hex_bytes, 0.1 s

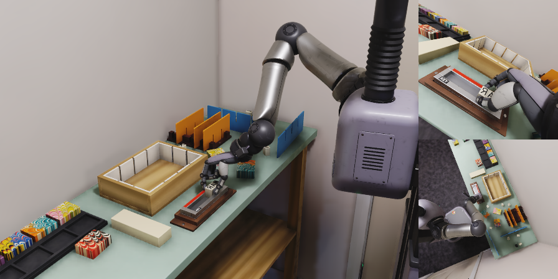R -6 691 1127, -26 90 -35, -84 -3 54, 11, tips 14 23 104, 13 56 105, 5 38 53, -9 35 47. Base. Camera 734, -1 44 90, 100 1 0

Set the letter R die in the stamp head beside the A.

81C8047C9800800800D22800800800800800800800800800800800800800800800
